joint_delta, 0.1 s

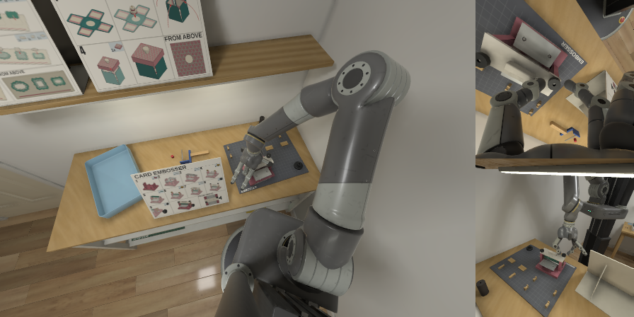R joints -3 47 37 123 -68 34 -89, 407 252 151, 0 1 -100, -97 25 1, 35, tips 0 -30 175, 30 123 159, 0 29 178, -30 125 157. Torso joints 928. Base. Head 20 61. Camera 0 175 980, 46 17 -87, 35 -94 0

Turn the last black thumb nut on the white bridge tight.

R522521523496462517289502t500499500i500502498m500500500r500500500 B500500500
